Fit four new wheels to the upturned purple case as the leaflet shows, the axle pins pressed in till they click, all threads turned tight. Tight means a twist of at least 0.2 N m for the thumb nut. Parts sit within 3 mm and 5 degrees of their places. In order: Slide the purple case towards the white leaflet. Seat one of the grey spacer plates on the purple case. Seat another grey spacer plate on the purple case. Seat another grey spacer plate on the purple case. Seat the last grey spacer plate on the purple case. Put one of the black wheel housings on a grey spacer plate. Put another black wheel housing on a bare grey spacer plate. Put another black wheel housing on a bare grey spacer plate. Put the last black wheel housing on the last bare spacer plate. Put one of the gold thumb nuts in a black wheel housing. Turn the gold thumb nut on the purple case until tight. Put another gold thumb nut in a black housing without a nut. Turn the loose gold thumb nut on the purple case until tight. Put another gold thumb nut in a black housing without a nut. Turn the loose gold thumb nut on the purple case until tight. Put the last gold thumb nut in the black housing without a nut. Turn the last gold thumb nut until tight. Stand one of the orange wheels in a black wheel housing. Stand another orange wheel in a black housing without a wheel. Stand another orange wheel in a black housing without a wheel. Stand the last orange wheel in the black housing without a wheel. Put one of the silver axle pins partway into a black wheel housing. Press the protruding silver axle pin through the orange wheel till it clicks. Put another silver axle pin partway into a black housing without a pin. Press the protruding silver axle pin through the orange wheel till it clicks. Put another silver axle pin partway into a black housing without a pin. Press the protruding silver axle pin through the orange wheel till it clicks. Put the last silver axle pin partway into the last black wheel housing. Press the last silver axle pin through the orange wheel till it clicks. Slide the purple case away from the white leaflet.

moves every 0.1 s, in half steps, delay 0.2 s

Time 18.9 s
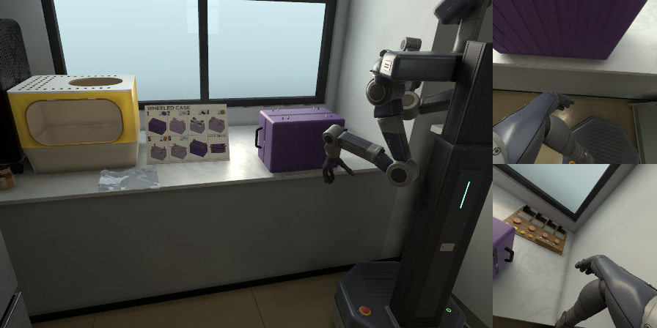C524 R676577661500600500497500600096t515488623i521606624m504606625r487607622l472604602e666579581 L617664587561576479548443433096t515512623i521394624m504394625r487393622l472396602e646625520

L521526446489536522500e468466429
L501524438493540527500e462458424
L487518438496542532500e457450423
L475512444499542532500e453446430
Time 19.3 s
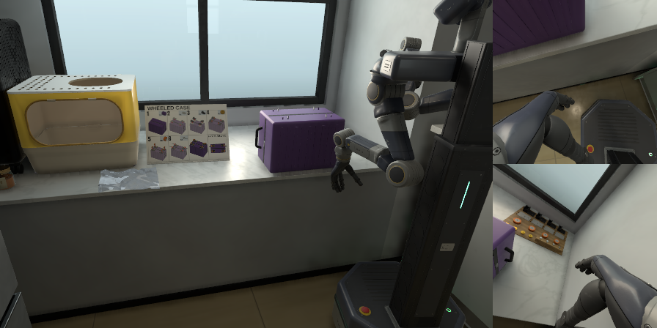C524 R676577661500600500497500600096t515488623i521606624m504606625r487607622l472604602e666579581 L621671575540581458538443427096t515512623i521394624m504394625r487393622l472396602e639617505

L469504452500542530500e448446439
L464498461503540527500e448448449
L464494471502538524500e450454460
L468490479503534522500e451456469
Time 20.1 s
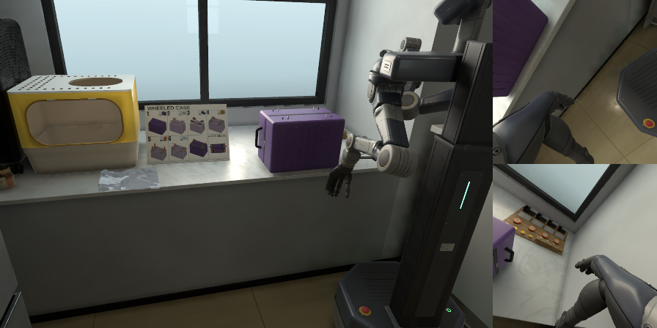C524 R676577661500600500497500600096t515488623i521606624m504606625r487607622l472604602e666579581 L605670561482587453511455412096t515512623i521394624m504394625r487393622l472396602e618597486

L494494498501508506500
L500498497
hold
hold
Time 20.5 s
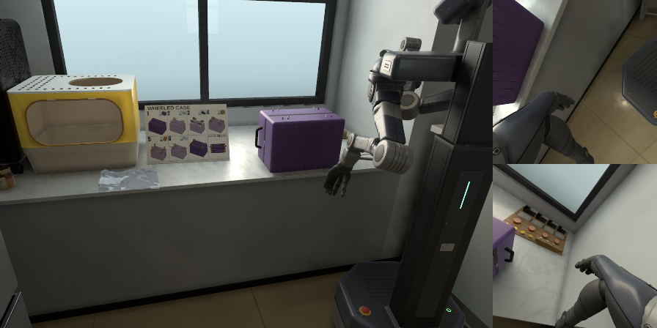C524 R676577661500600500497500600096t515488623i521606624m504606625r487607622l472604602e666579581 L603669560475586456506456411096t515512623i521394624m504394625r487393622l472396602e615595485

hold
Rm500499500
Ri498500500m500488501r500494501l500499500
Ri496500500m500457488r500467498l502482507
Ri495500500m502442464r502439474l505451500
Rm502457455r502446453l507438474
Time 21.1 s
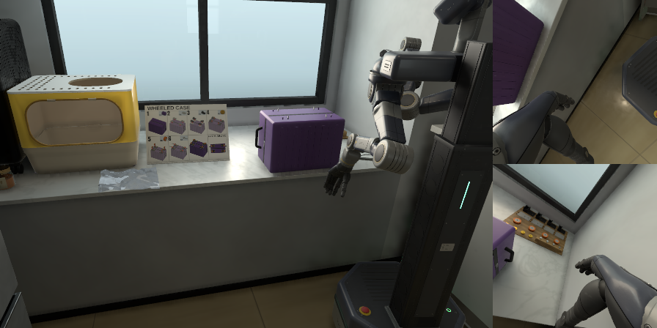C524 R676577661500600500497500600094t515488623i519605624m504588624r487595623l472599605e666579581 L603669560475586456506456411096t515512623i521394624m504394625r487393622l472396602e615595485

Ri498500500m502482466r504471452l505458454
Rr502493474l503487461
Rm500498493r500499492l501500483
Rm500499496r500500495l501500494
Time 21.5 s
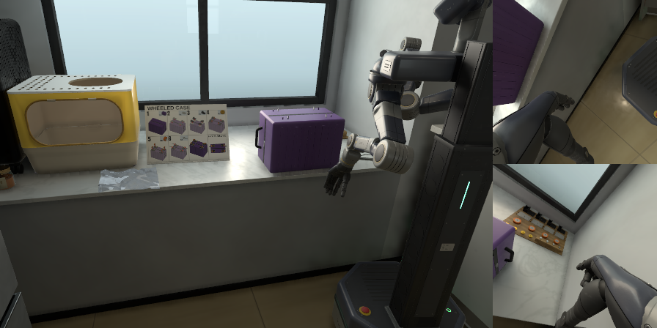C524 R676577661500600500497500600072t515488623i516605624m506544579r490540571l478539566e666579581 L603669560475586456506456411096t515512623i521394624m504394625r487393622l472396602e615595485

R502500497m500500497 L503500500
R502508497r500501497e500510500 L503508500e500510500
R504522498l500500499e500524500 L501522498e498522499
R503534500e500534500 L501534498e498534499
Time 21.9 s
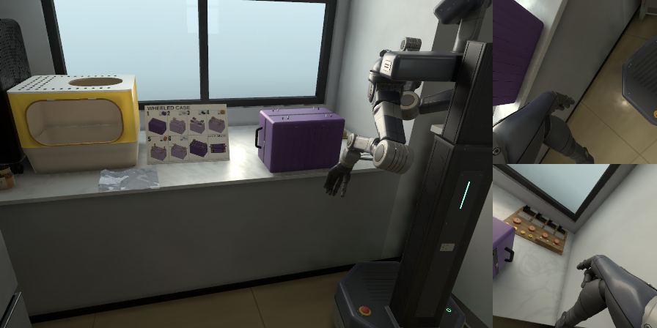C524 R676578660500600500497500600072t515488623i515606624m506544574r490540567l479539560e666580581 L603670560475586456506456411096t515512623i521394624m504394625r487393622l472396602e615595485

R503542500e500542500 L501542498e500540500
R501548498e501548498 L501548498e502544501
R502548497e501548498 L501546498e502544501
R502542497e501544498 L501542498e500542500
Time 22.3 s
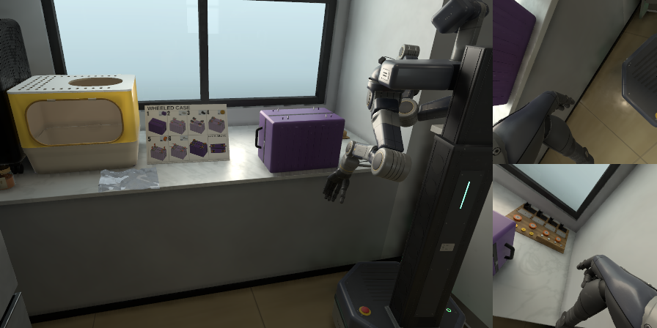C524 R676588661500600500497500600072t515488623i515606624m506544574r490540566l479539560e667589581 L603680560475586456506456411096t515512623i521394624m504394625r487393622l472396602e615604485

R502538497e500540500 L503540500e500540500
R502536497e500538500 L503536500e500538500
R504538498e500538500 L501536498e500538500
R503536500e500538500 L501536498e500538500
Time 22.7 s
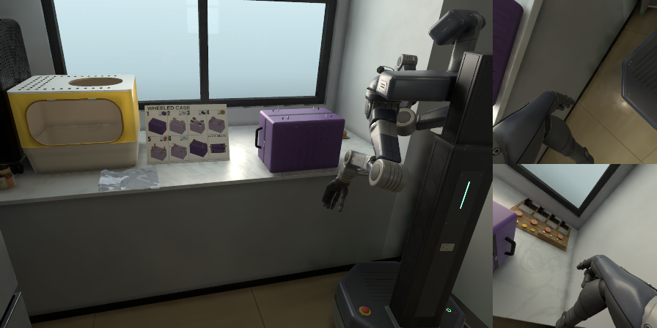C524 R676597661500600500497500600072t515488623i515606624m506544574r490540566l479539560e667598581 L603689560475586456506456411096t515512623i521394624m504394625r487393622l472396602e615613485

R501536498e500538500 L501538498e500538500
R501534498e500536500 L501534498e500538500
R502538497e500540500 L501538498e500538500
R504538498e500538500 L501538498e500538500
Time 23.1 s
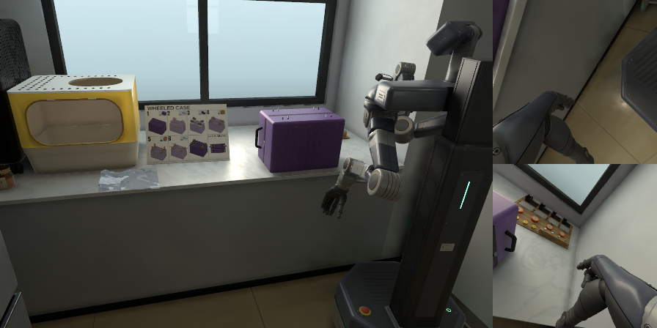C524 R676606661500600500497500600072t515488623i515606624m506544574r490540566l479539560e667606581 L603698560475586456506456411096t515512623i521394624m504394625r487393622l472396602e615621485

R504536498e500538500 L501536498e500538500
R501536498e500538500 L501536498e500538500
R501536498e500538500 L501536498e500538500
R501532498e499534502 L503532500e498538499
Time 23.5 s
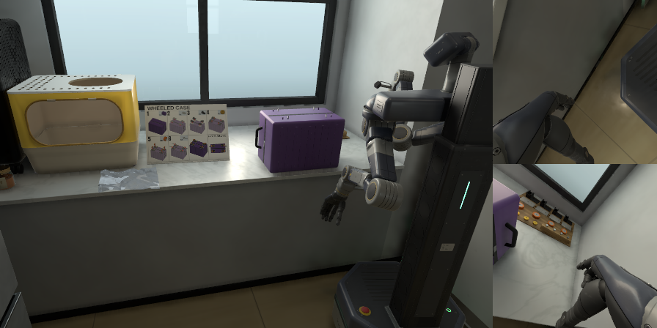C524 R676614661500600500497500600072t515488623i515606624m506544574r490540566l479539560e667615581 L603706560475586456506456411096t515512623i521394624m504394625r487393622l472396602e615630485

R502520497e498526503 L503522500e500532497
R504508498 Le500516497
hold
hold
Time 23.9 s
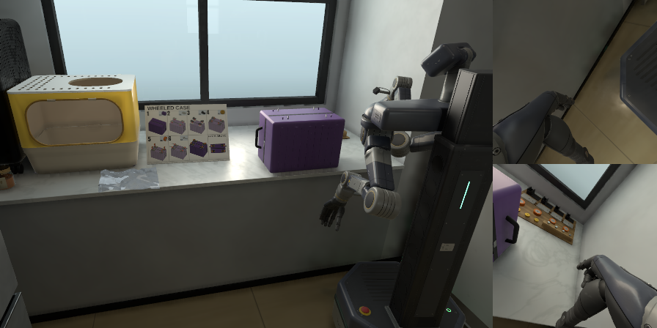C524 R676618661500600500497500600072t515488623i515606624m506544574r490540566l479539560e666620581 L603710560475586456506456411096t515512623i521394624m504394625r487393622l472396602e615636485

hold
hold
R489496502499498504500t500503501i500497501
R472492504500496510500t500511501i500489501
R447488508500494517500t500505501i500495501r500500499
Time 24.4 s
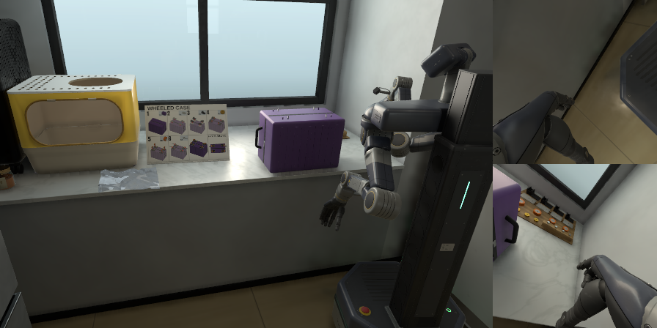C524 R675618661499600499497500600071t515488623i515605624m506544574r490540566l479539560e666620581 L603710560475586456506456411096t515512623i521394624m504394625r487393622l472396602e615636485

R425484514499492524500t500519503i500482503m500500498r500500497l500500498
R407478518499488529500t500504500i500497500m501500500r500499500l500500499e490462497
R397476521498488533500t500512501i500486501m500500499r500500499e490458497
R394476521497488535500t500494498i500506498m500500501r500500501l500500501
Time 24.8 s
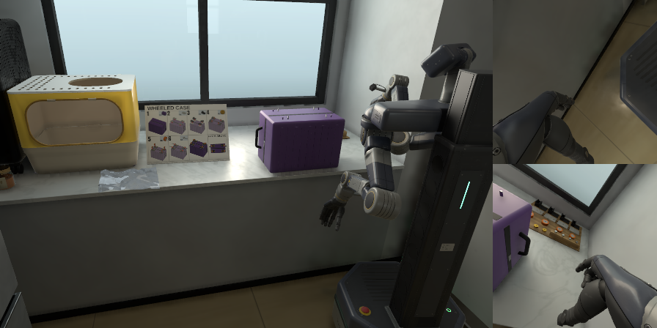C524 R661616663486599498492500600050t515502626i515591627m506544573r490540565l479539559e665614581 L603710560475586456506456411096t515512623i521394624m504394625r487393622l472396602e615636485

R397476521496486532500t500504500i500496500
R404478521496488532500t500494499i500507499r500500501
R414480518496490529500
R437484511497494520500
